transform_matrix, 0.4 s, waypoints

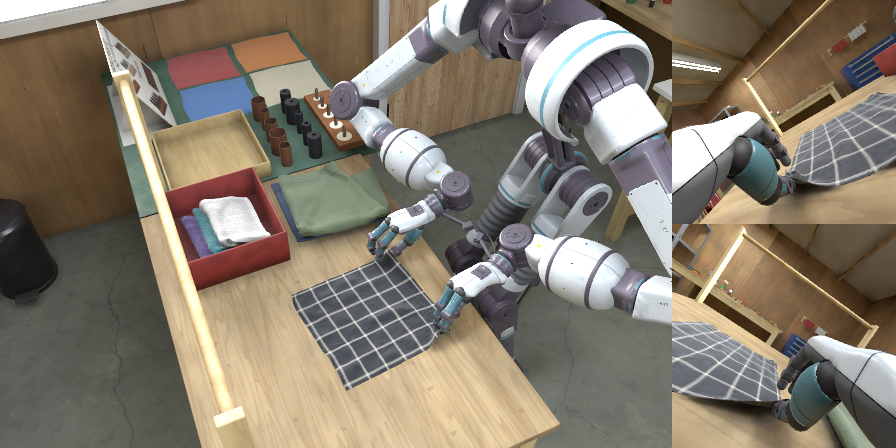R 422 32 41, 55 2 -83, 83 3 55, 22, tips 21 37 153, 30 78 155, 5 81 154. L 372 280 39, 55 21 -81, -76 -29 -59, 19, tips 22 -39 153, 30 -77 156, 5 -79 155. Base. Camera 868 1005 1221, -22 -67 -71, -94 35 -4
right matrix: -0.039 0.833 0.552 0.422 0.999 0.033 0.022 0.032 0.000 0.552 -0.834 0.041; gripper: 0.022; thumb: 0.021 0.037 0.153; index: 0.030 0.078 0.155; middle: 0.005 0.081 0.154
left matrix: 0.356 -0.756 0.548 0.372 -0.934 -0.290 0.207 0.280 0.002 -0.586 -0.810 0.039; gripper: 0.019; thumb: 0.022 -0.039 0.153; index: 0.030 -0.077 0.156; middle: 0.005 -0.079 0.155
base: 0.000 0.000 0.000

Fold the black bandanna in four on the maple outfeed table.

right matrix: -0.038 0.852 0.522 0.416 0.999 0.033 0.020 0.031 0.000 0.523 -0.853 0.046; gripper: 0.043; thumb: 0.021 0.026 0.153; index: 0.030 0.089 0.155; middle: 0.006 0.089 0.154
left matrix: 0.357 -0.756 0.549 0.366 -0.934 -0.290 0.208 0.280 0.002 -0.587 -0.810 0.042; gripper: 0.043; thumb: 0.022 -0.026 0.153; index: 0.030 -0.089 0.155; middle: 0.006 -0.089 0.155
